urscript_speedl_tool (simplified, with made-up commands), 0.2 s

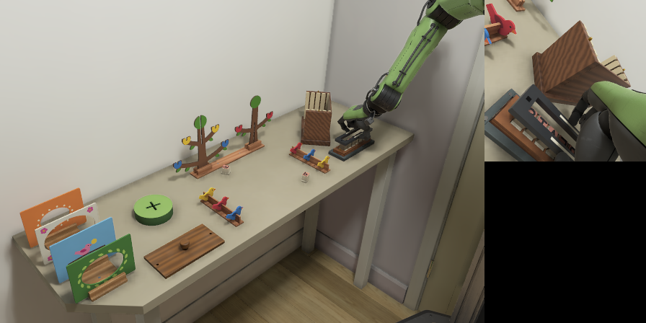R 387 770 1375, 20 96 20, -69 -1 73, 24, tips 16 20 106, 16 74 108, 7 44 64, -10 43 57. Base. Camera 818, 1 54 84, 100 -2 0

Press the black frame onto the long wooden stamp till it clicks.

speedl(in_tool([0.007, 0.001, 0.022, 0.00, 0.00, 0.00]), a=5)
rq_move(229)
set_thumb([0.000, 0.000, 0.000])
set_index([0.000, 0.000, 0.000])
set_middle([0.000, 0.000, 0.000])
set_ring([0.000, 0.000, 0.000])
set_base([0.000, 0.000, 0.00])
